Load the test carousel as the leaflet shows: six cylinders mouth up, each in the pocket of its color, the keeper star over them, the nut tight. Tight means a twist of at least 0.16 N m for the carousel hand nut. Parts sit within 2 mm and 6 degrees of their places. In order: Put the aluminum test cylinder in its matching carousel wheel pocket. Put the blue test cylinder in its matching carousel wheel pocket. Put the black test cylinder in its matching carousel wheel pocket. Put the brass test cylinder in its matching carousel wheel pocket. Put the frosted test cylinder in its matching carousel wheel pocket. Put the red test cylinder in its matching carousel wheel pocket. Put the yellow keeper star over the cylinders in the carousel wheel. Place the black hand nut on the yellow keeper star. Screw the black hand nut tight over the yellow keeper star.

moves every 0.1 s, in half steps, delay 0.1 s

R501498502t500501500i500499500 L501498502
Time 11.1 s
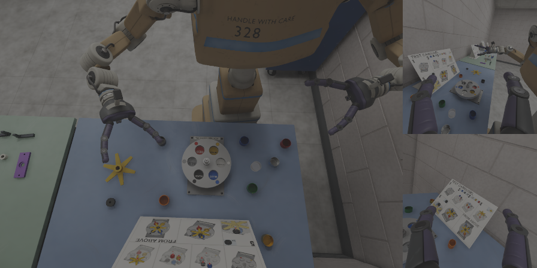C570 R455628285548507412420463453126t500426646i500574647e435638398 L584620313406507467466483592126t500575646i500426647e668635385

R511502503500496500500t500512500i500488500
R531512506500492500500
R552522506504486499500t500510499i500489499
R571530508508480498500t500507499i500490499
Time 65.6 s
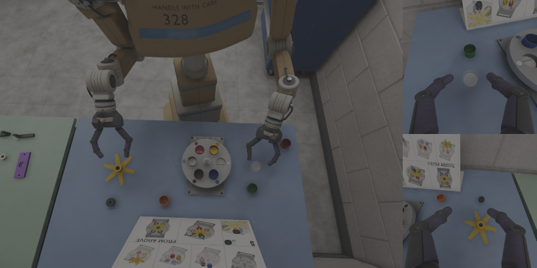C570 R428660290501562421400500498069t500457646i500542647e431654396 L559691292482568429403500525064t500541646i500460647e578653399

hold
L501496502
hold
L500500500t500495500i500505500
L497512497
L496526493t500495500i500505500
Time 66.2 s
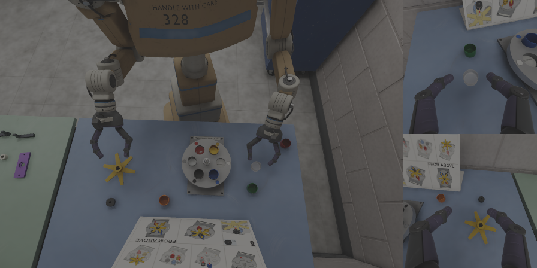C570 R428660290501562421400500498069t500457646i500542647e431654396 L560692292482568429403500525062t500540646i500461647e578653400

L495532491t500495500i500505500
L495530491t500495500i500505500
L496522495t500495500i500505500
L499514498t500495500i500505500
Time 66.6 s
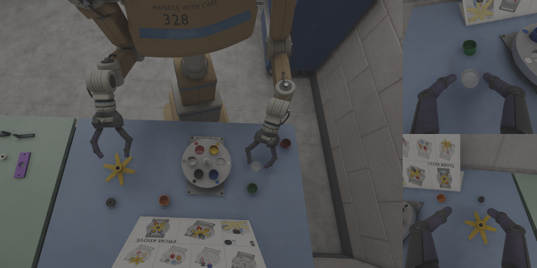C570 R428660290501562421400500498069t500457646i500542647e431654396 L559698290482568429403500525049t500533646i500467647e577652398

L500506500t500495500i500505500
Lt500495500i500505500
Lt500495500i500505500
Lt500495500i500505500
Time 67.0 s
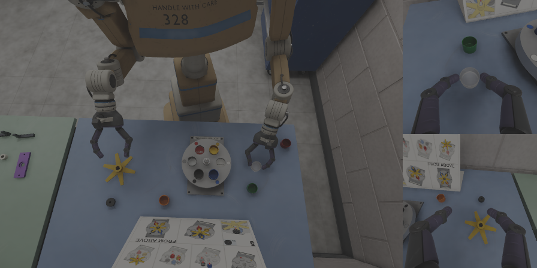C570 R428660290501562421400500498069t500457646i500542647e431654396 L559701289482568429403500525037t500526646i500473647e576652397

Lt500496499i500507498
Lt500491497i500515495
Lt500487495i500521493
hold
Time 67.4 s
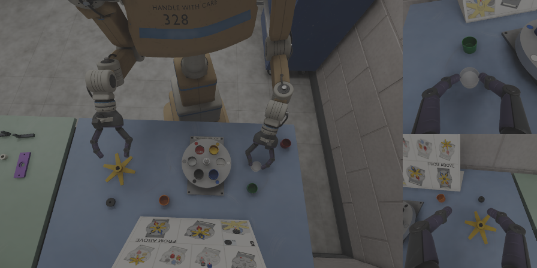C570 R428660290501562421400500498069t500457646i500542647e431654396 L559701289482568429403500525034t500525646i500475646e576652397

L498494501t500486496i500520494
L500482500e508498500
L499466502t500487496
L495448504498498501500
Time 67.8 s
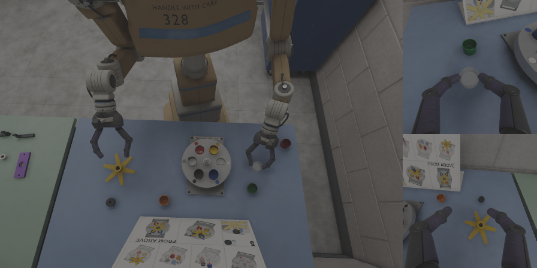C570 R428660290501562421400500498069t500457646i500542647e431654396 L559698289482568429403500525033t500524646i500474646e577652397

L487434504496496501500
L460432505496496499500
L431442506494498500500
L410456507492500502500
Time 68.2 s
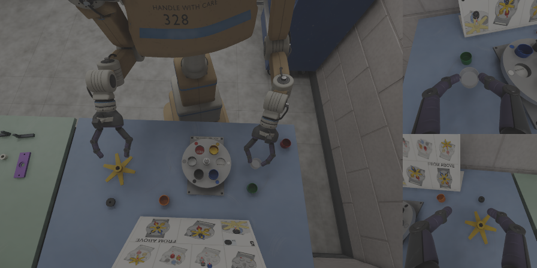C570 R428660290501562421400500498069t500457646i500542647e431654396 L550684290483566426403501522033t500524646i500474646e573653399

L404472507492502502500e475504501
L402486508492502502500e478502496
L407498509492504502500e473500493
L423514508494506502500
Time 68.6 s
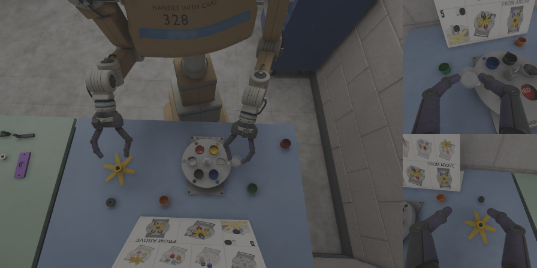C570 R427660289501562421400500498069t500457646i500542647e431654396 L529681291481561424403500525033t500524646i500474646e567654398

L447526505496506501500
L470530505498504501500
L491524505
L499514504
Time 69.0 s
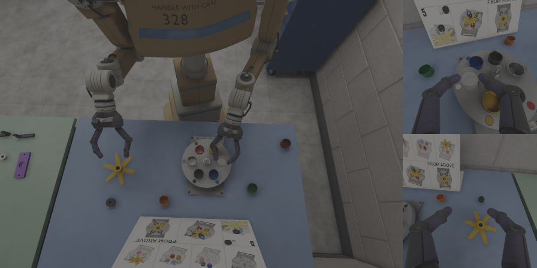C570 R427660289501562421400500498069t500457646i500542647e431654396 L522686292478560423404500527033t500524646i500474646e564654398

L501504502
hold
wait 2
L501498502
L499502504
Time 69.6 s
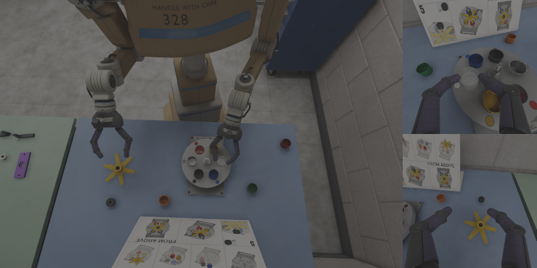C570 R427660289501562421400500498069t500457646i500542647e431654396 L521688292478560423404500527033t500524646i500474646e564654398

L499506504
L499506504
L499504504502500499500
L501502504504500499500
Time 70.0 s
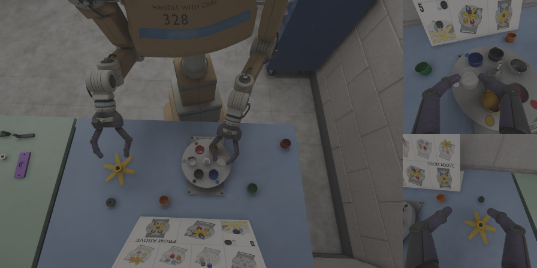C570 R427660290501562421400500498069t500457646i500542647e431654396 L521689292478560423404500527033t500524646i500474646e563654398

L501500504506500498500
L501500502510500497500
L499502498512500497500
L499504498510500497500
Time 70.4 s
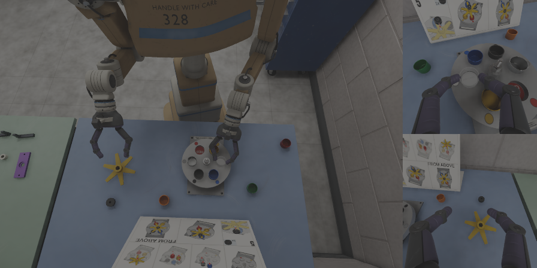C570 R427660290501562421400500498069t500457646i500542647e431654396 L521690292479564426404500527033t500524646i500474646e563654397

L500504500506500498500
L500504500504500499500
L500504500
L501502502
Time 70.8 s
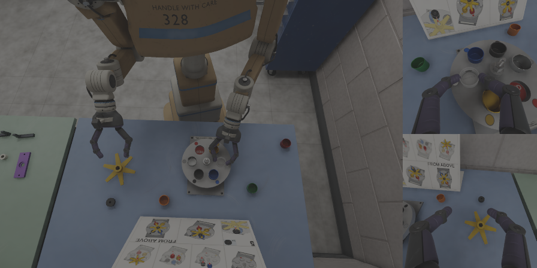C570 R427660289501562421400500498069t500457646i500542647e431654396 L521692292480568430404500527033t500524646i500474646e561653395

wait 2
L501498502t500490497i500516496
L501496502t500497499i500505499
Lt500501500i500499500
L501494502t500503500i500497500
L501488502t500505500i500495500
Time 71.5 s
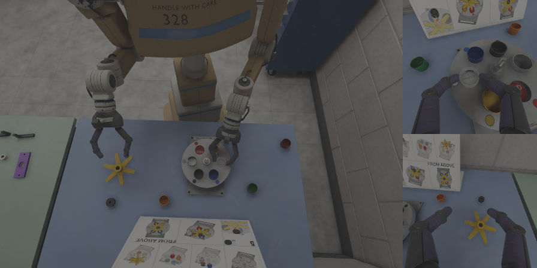C570 R427660289501562421400500498069t500457646i500542647e431654396 L521692292480568430404500527037t500526646i500472647e561653394

L503482503t500516500i500485500
L510468505500498500500t500514500i500488500e512500499
L522458510500496500500t500509500i500492500
L547464519500494500500
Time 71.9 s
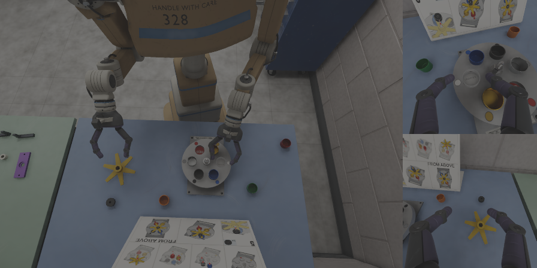C570 R427660289501562421400500498069t500457646i500542647e431654396 L523686293481568430403500526063t500540646i500460647e563653395

L575476530500490500500
L588488537500490500500
L592496538500490500500e530506552
L594502537502490499500e527502548
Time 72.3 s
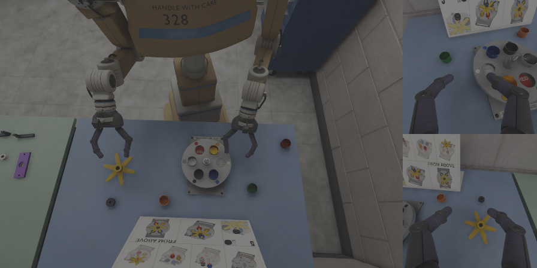C570 R428660290501562421400500498069t500457646i500542647e431654396 L541683300486569429402500519064t500541646i500460647e569655405

L596502536502490499500e522500546
L594502537502488499500
L592502536502488499500
L590500536502486499500
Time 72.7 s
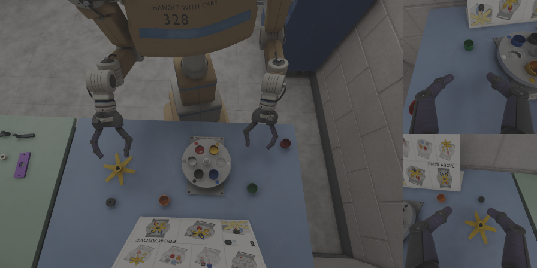C570 R428660290501562421400500498069t500457646i500542647e431654396 L559684307492570429401500512064t500541646i500460647e573655413

L592500538502486499500
L594504537502484499500e536492529
L589506534500484500500
L579512527500486500500
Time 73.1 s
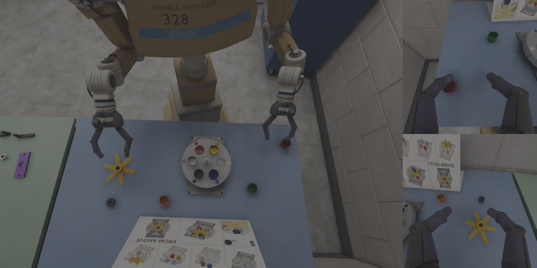C570 R428660290501562421400500498069t500457646i500542647e431654396 L582685315501570429400500499064t500541646i500460647e580653422

L566520520502486499500
L542524509502490499500
L517526501
L504516499
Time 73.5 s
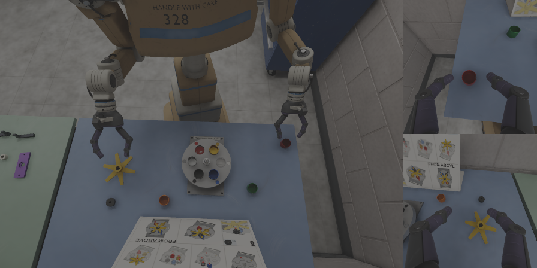C570 R428660290501562421400500498069t500457646i500542647e431654396 L592690318505571430400500493064t500541646i500460647e582652424

L500504500
hold
L498498501
hold
hold
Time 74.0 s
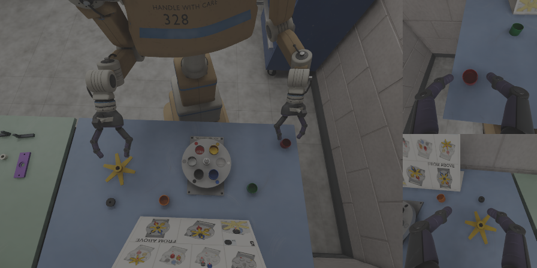C570 R428660290501562421400500498069t500457646i500542647e431654396 L593692317505571430400500493064t500541646i500460647e581652424

L499512496t500495500i500505500
L500526492
L499532490t500495500i500505500
L499530490t500495500i500505500
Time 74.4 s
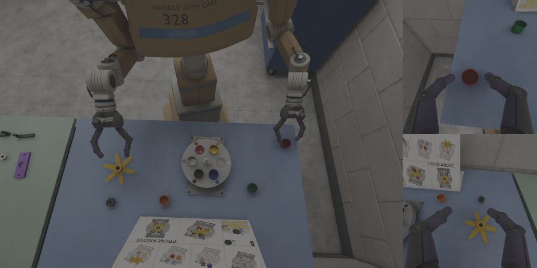C570 R428660290501562421400500498069t500457646i500542647e431654396 L593697315505571430400500493055t500536646i500464647e580653423

L500524494t500495500i500505500
L499514498t500495500i500505500
L500506500t500495500i500506500
L498500501t500495500i500506500
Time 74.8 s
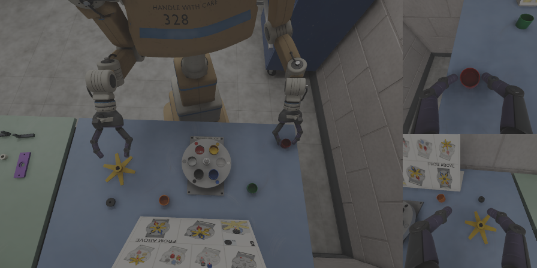C570 R428660290501562421400500498069t500457646i500542647e431654396 L593701314505571430400500493045t500531646i500469647e580653422

Lt500495500i500506500
Lt500495500i500506500
Lt500497500i500501500
Lt500495498i500508497
Lt500490497i500516495
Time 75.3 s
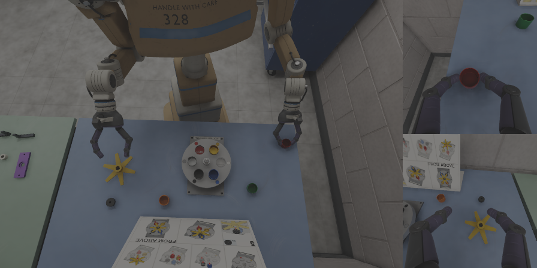C570 R428660290501562421400500498069t500457646i500542647e431654396 L593701314505571430400500493036t500526647i500473647e580653421

Lt500487495i500522492
L500494500
L501482502t500486496
L499466502i500520494
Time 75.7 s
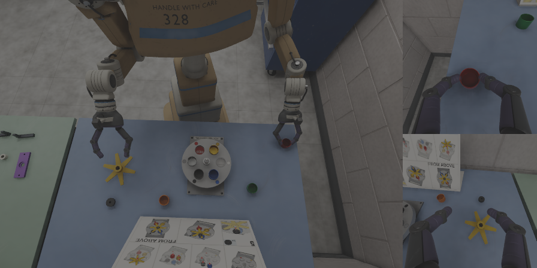C570 R428660290501562421400500498069t500457646i500542647e431654396 L593700314505571430400500493033t500525646i500475646e580653421

L494448502
L485434500498504501500
L460434497498514499500
L431446493498522499500e507500481
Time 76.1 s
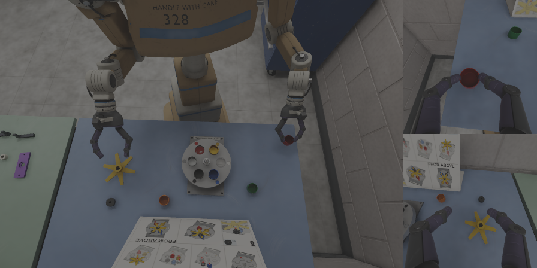C570 R428660290501562421400500498069t500457646i500542647e431654396 L590689314504570429400500495033t500524646i500475647e581653421

L412462490498528501500e502500479
L404480491498532501500e494502479
L397488491496534501500e487504479
L397492491497532503500e484506475
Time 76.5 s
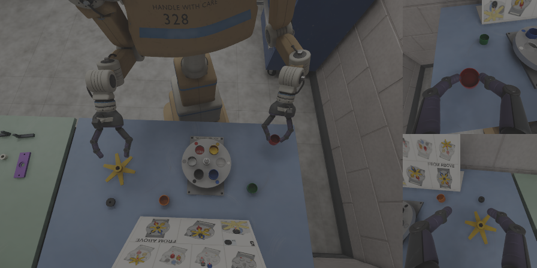C570 R428660290501562421400500498069t500457646i500542647e431654396 L571682312489569428401501516033t500524646i500475647e580653417

L402492491497532503500
L402492491496532501500
L402494491496530501500
L401494489497530503500
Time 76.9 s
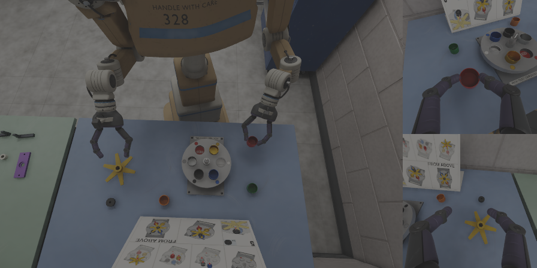C570 R428660290501562421400500498069t500457646i500542647e431654396 L549681309472567431408501538033t500524646i500475647e576654412

L401492489497530503500
L400492492497528503500
L400492492497528503500
L404494491497526503500
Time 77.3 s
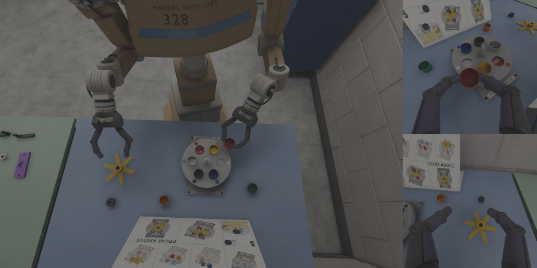C570 R427660289501562421400500498069t500457646i500542647e431654396 L527680307457565437418500557033t500524646i500475647e570655404

L404498491498524501500
L408504492498522501500
L427518494499516502500
L447532497499512502500
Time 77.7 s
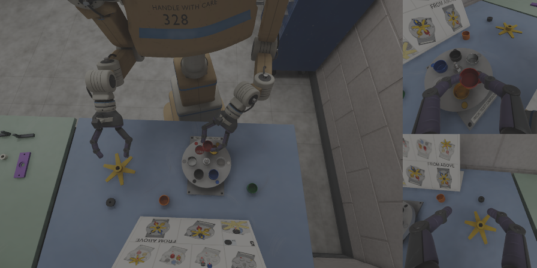C570 R427660289501562421400500498069t500457646i500542647e431654396 L504682304445563446430500571033t500524646i500475647e562653395

L475532499
L492524502
L501514504
hold
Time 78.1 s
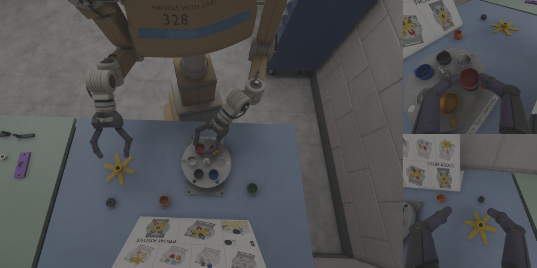C570 R427660290501562421400500498069t500457646i500542647e431654396 L500688304443563447432500573033t500524646i500475647e561653394

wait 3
L501498502
L501500502
L499504502
L499506504
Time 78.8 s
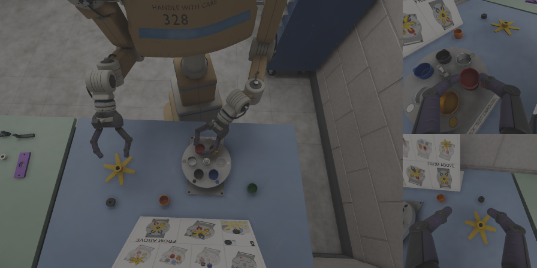C570 R427660289501562421400500498069t500457646i500542647e431654396 L500688304443563447432500573033t500524646i500475647e561653395

L501504504
L503502503501500498500
L503500503503500497500
L501500502505500494500
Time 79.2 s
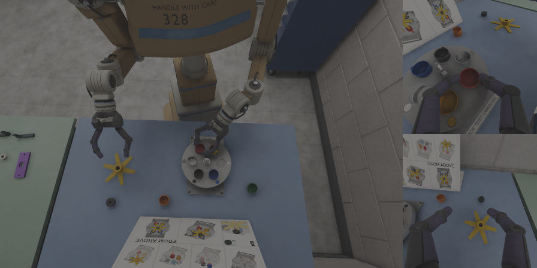C570 R427660290501562421400500498069t500457646i500542647e431654396 L501690304444564448432500573033t500524646i500475647e561653395

L500500500508500491500
L498502501508500491500
L498504501505500494500
L498506501503500497500
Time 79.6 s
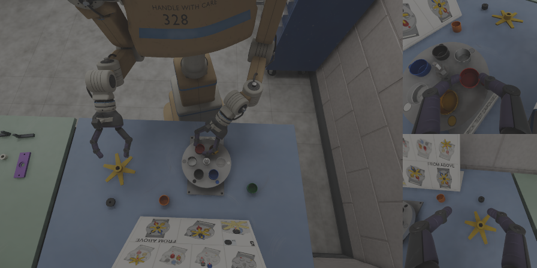C570 R427660289501562421400500498069t500457646i500542647e431654396 L500691304447569451432500573033t500525646i500475647e559652392

L500506500503500497500
hold
hold
R492516502500502500500t500505500i500495500 Lt500490497i500516495
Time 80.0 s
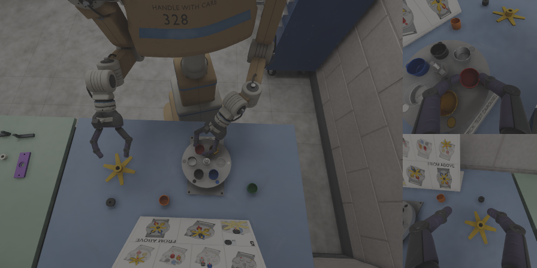C570 R427660290501562421400500498069t500457646i500542647e431654396 L500692304448571452432500573033t500525646i500475647e559652391

R484536501502504501500 Lt500497499i500505499
R475554501507500502500t500505500i500495500e426498509 L501498502t500501500i500499500
R469566501509494502500t500503500i500496499e388494502 L501496502t500503500i500497500
R467570501508482500500t500507499i500489498e382488489 L499490502t500505500i500495500
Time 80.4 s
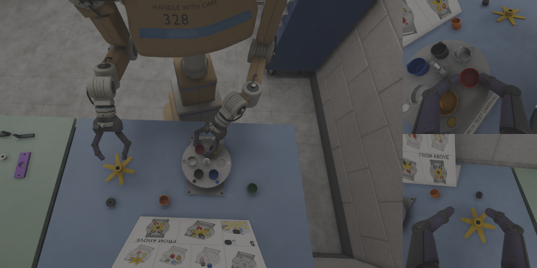C570 R423669289500564423400498499059t500462646i500537647e424654398 L500692304448571452432500573036t500526646i500474647e559652391

R471566502508472500500t500501500i500499500e387482477 L501480502t500517500i500483500
R476558505510466499500e402476472 L505460503e500498494
R478546504508464500500i500505501 L513442502498498501500i500489500e500496492
R482538503508462500500 L538436503495496497500t500503500
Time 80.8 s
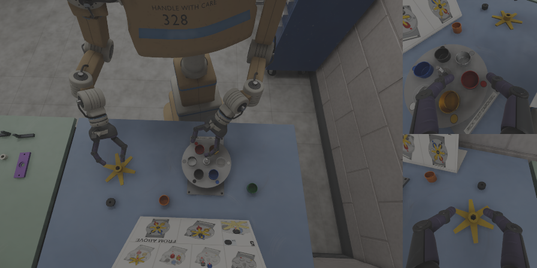C570 R417683289514569429402498479054t500464646i500535647e401650395 L501686304449571451432500573066t500542646i500459647e559652390

R482536503506464500500 L566440506492492494500
R482530503504476499500 L588454508489490491500
R486526502502484499500 L601468510486488487500
R494516502 L603476509486486487500
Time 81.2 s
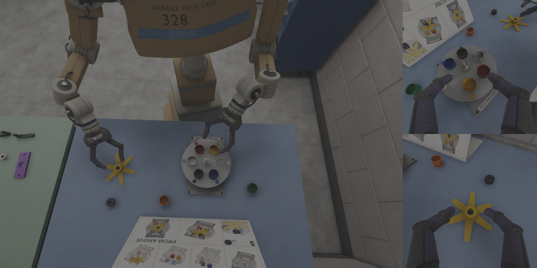C570 R413691289529571436409500458056t500463646i500536647e390646389 L516675305456570443427509568069t500543646i500458647e561652392

L605478509488482487500
R501498502 L605480511491478490500
L604480513491474492500
L599480519492470494500
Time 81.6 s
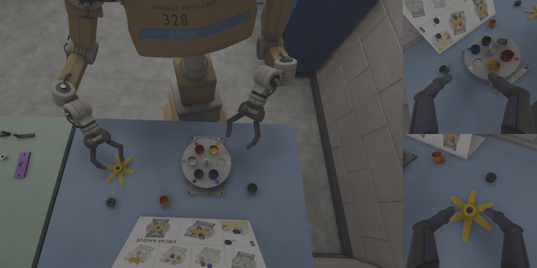C570 R413693289531571437410500456056t500463646i500536647e389646388 L539671307471567432419521556069t500543646i500458647e569654400

L597482526495466497500
L590482530497464503500
L582484530497464505500
L575484530498464507500
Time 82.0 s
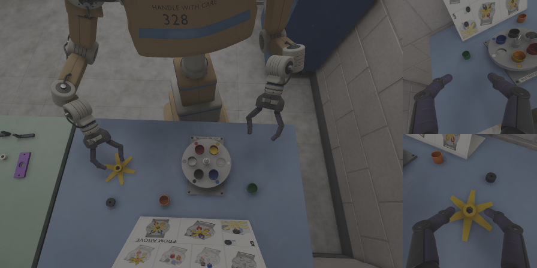C570 R413693289530571437410500456056t500463646i500536647e389646388 L559667312489565425408522533069t500543646i500458647e574655410

R501498502 L571484529496464509500
L565486529496466509500
L560486528497466511500
L558484527497464511500
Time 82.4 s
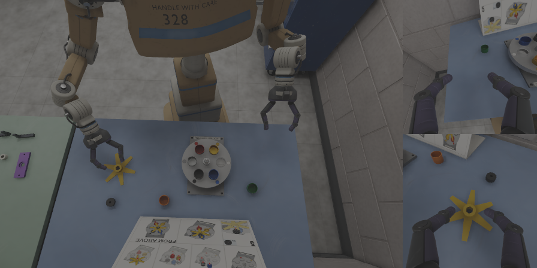C570 R413693289530571437410500456056t500463646i500536647e389646388 L574665318504564423402516508069t500543646i500458647e572655420

L555484525495466512500
L555486525495466512500
L558486527495466510500e422498512
L565486529495464510500e413496501
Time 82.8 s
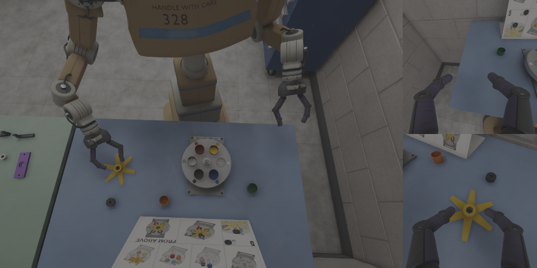C570 R413693289530571437410500456056t500463646i500536647e389646388 L587663323519562424402505480069t500543646i500458647e561655426

L568484532496466507500e428496488
L563486530497472505500e457498488
L555488525499478502500e481500491
L536492517498486501500e492500494
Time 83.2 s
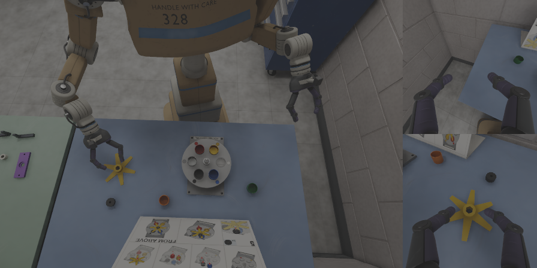C570 R413693289530571437410500456056t500463646i500536647e389646388 L598661328530562427408500461069t500543646i500458647e552654425

L517494510e495502497
Le495500497
hold
hold
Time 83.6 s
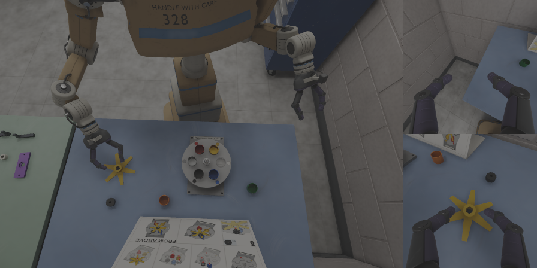C570 R413693289530571437410500456056t500463646i500536647e389646388 L601660330533561428409500458069t500543646i500458647e551654424

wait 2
R503496503
R505496503 L503500503e514502506
R505496503 Le517502508
hold
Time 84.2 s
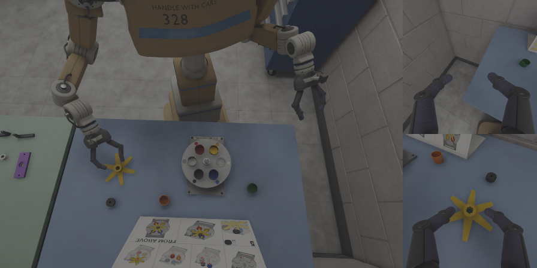C570 R413693289530572437410500456056t500463646i500536647e389646388 L601660330533561428409500458069t500543646i500458647e552654424

hold
R501500502t500501500i500499500
R503512497t500505500i500495500
R504526493 L501498502
